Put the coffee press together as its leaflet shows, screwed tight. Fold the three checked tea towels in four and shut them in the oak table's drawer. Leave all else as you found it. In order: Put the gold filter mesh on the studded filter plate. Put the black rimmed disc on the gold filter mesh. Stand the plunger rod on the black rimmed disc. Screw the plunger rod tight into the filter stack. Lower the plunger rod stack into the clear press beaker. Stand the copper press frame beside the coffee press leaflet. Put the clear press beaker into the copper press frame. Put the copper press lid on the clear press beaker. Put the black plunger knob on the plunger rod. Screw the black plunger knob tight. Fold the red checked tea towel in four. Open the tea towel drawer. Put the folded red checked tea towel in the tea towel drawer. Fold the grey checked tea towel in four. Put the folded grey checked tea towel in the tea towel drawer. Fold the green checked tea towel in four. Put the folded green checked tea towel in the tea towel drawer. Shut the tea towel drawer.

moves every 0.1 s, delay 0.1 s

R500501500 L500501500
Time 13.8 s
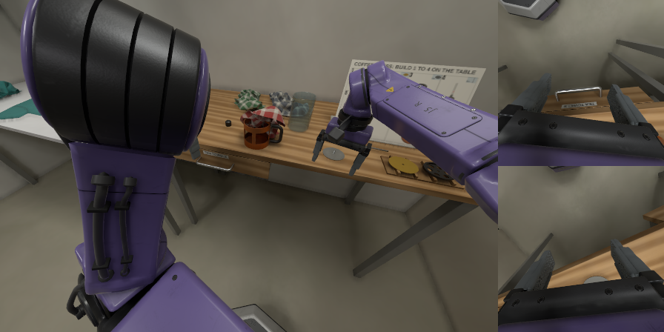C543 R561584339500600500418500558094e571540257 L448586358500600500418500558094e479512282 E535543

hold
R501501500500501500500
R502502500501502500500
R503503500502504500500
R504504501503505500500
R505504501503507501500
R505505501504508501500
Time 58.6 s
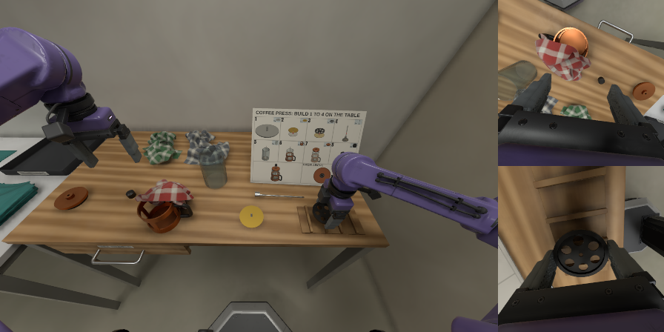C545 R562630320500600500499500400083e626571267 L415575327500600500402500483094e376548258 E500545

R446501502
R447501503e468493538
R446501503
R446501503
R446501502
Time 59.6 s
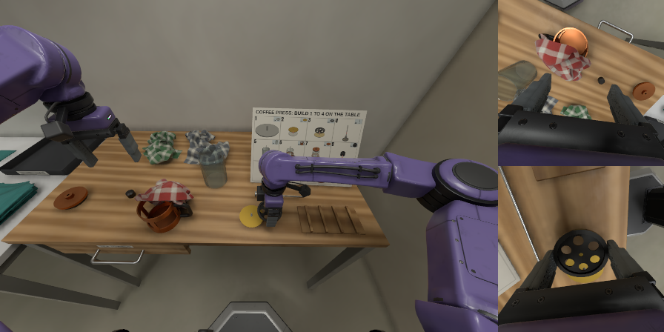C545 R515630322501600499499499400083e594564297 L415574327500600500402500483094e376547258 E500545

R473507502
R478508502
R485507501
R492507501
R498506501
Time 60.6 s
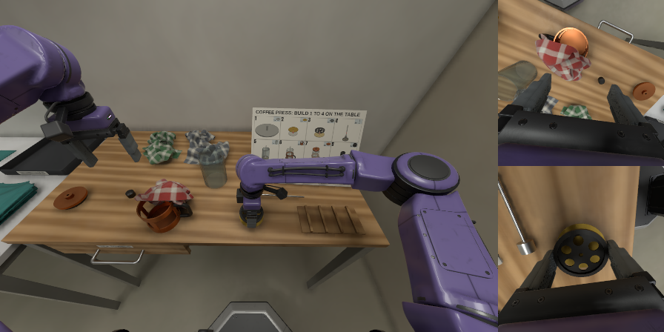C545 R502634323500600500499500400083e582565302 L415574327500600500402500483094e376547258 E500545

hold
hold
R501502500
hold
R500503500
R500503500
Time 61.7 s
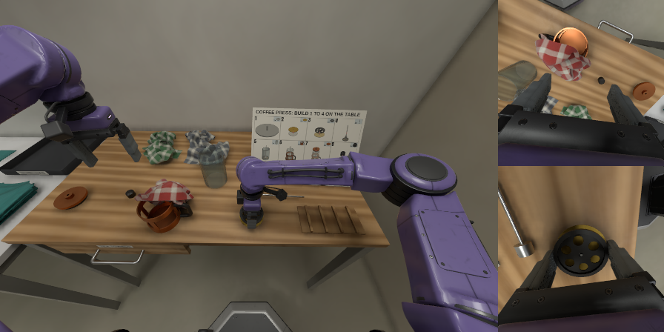C545 R502636323500600500499500400083e582566303 L415574327500600500402500483094e376547258 E500545

Re500506501
R501503499
hold
hold
hold
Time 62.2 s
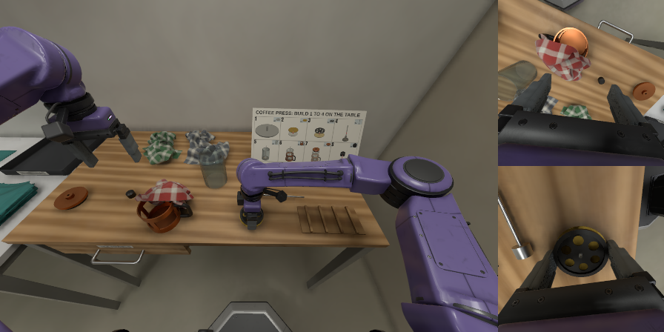C545 R502638323500600500499500400083e583568303 L415575327500600500402500483094e376548258 E500545

hold
R499501500
R499502500
hold
R500502500
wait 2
R500501500500499500511
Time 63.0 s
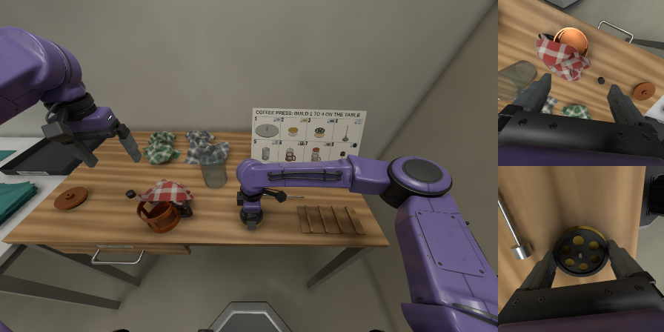C545 R502638323500600500499500400083e582568303 L415575327500600500402500483094e376548258 E500545

hold
hold
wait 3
R501490500
R501479500
R500470500
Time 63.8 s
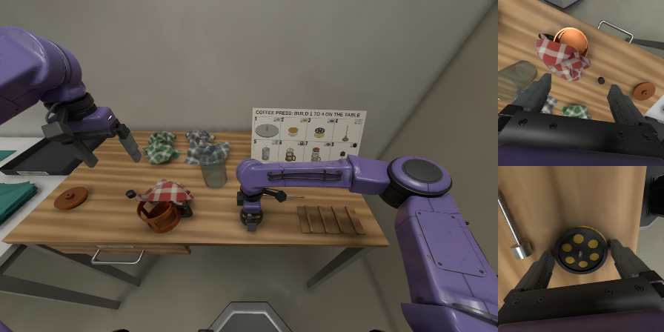C545 R502638323500600500500500400094e582568303 L415575327500600500402500483094e376548258 E500545

R500470499
R500479499
hold
hold
hold
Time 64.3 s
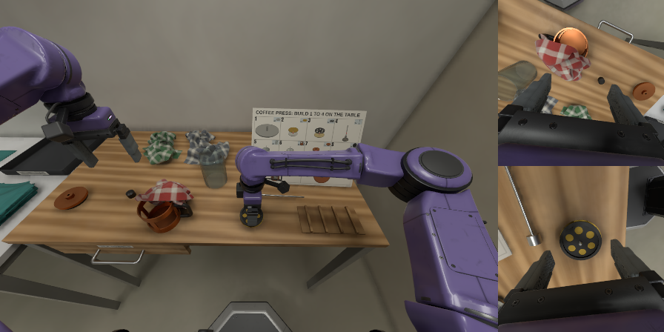C545 R502627323500600500500500400094e583561301 L415575327500600500402500483094e376548258 E500545

R517493499500493500500e515503495 L513503500500495500500
R533484497500485500500e531501488 L526505499500490500500
R548477497500479500500e544500481 L537506498500487500500
R552475496500477500500e546499477 L541505498500486500500
R552476496500477500500e543500475 L539506498500486500500
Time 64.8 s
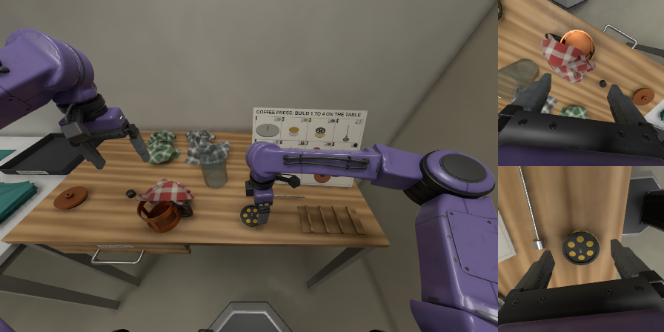C545 R511622322500600500514500401094e592561298 L422576327500600500404500474094e379545259 E500545

R550475495500477499500e541500473 L537507499500486500500
R549476496500476499500e539501471 L537507499500486499500
R550475495500476499500e536502470 L538507499500486499500
R551476495500477499500e534503468 L539506498500486499500
R550476495500477499497 L539507499500486500500
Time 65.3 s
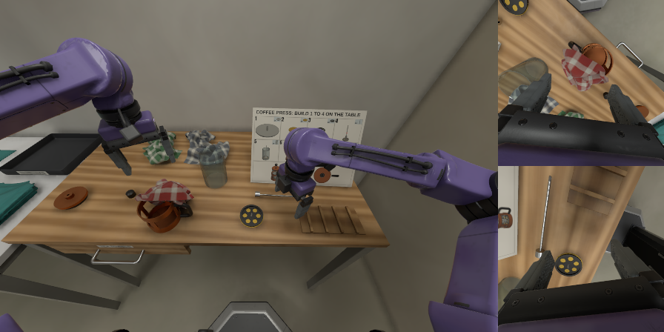C545 R533611320500600500547501412094e610562286 L439578326500600500411499454094e385539264 E500545

R540478497500477499500 L539511501500486500500
R528480498499476499497 L539515504501485499500
R520482499499476499500 L540519506501485499500e523490519
R517483499499477499497 L540521508500485499500e525492521
R517483499500477500500 L541521508500486499500e527493522
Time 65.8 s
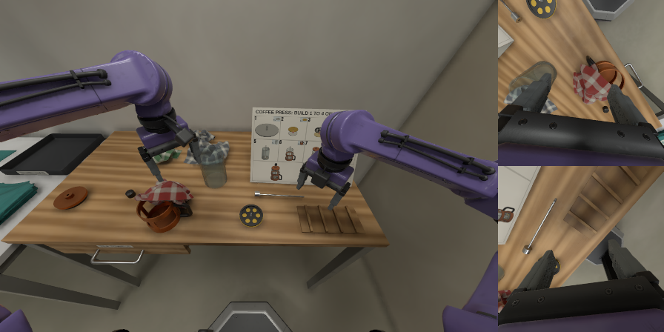C545 R548601319500600500574500433088e619562276 L455583327499600500424500436094e394532270 E500545

R517483499500477500497 L541520508500486499500e530493520
R517483499500477500500 L541519507501486500500e531494519
R517483499500477500497 L541520507501486500500
R516483499500477500500 L541520507501486499500
R516483499500477500497 L541520507500486499500
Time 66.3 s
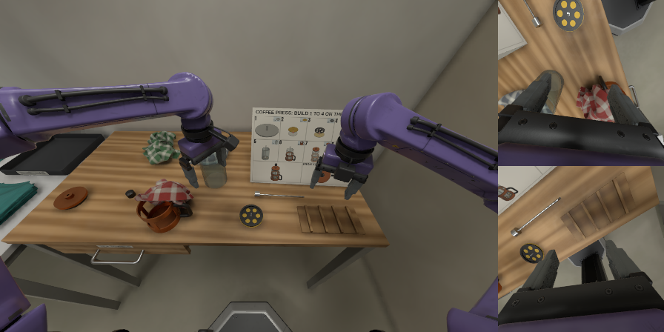C545 R556594318500600500593500462079e622562272 L473591330499600500439499421094e407529279 E500545

R517483499500477500500 L541520507500486499500e535499516
R516484499500479500497 L538519507500486500500e534502516
R511489499500485500500 L527514505501490499500e523502511
R505495499500493499497
hold
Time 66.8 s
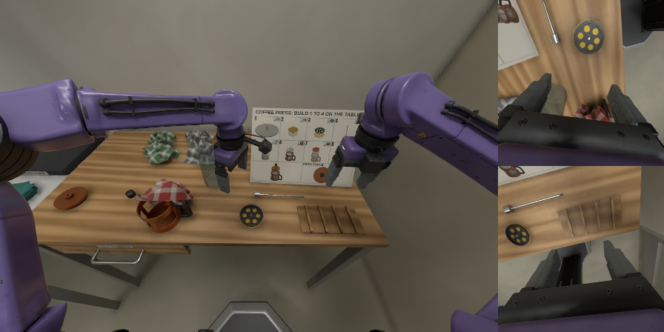C545 R563586318499600501600501494073e623562268 L490599333499600499457499410094e422529286 E500545

R499500499500500499497
hold
R500501501500500500497
hold
R500501500500500500497
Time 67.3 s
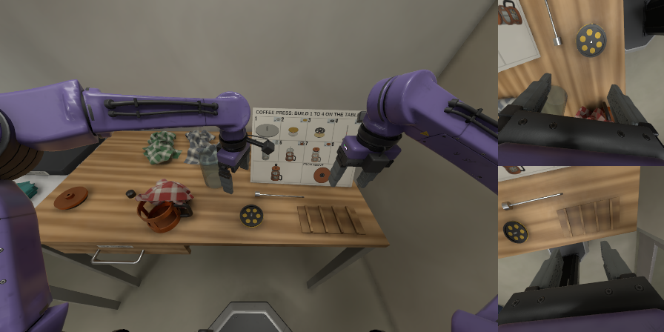C545 R563586318500600500600500496064e624562268 L491600333500600500457500409094e423529286 E500545

L500501500
R501500499500499500497 L502503501500499500500
R504496499500492500500 L512511505500495501500
R508492499500485500497 L522520509500491501500
R511489499500480500500 L530527512500487500500
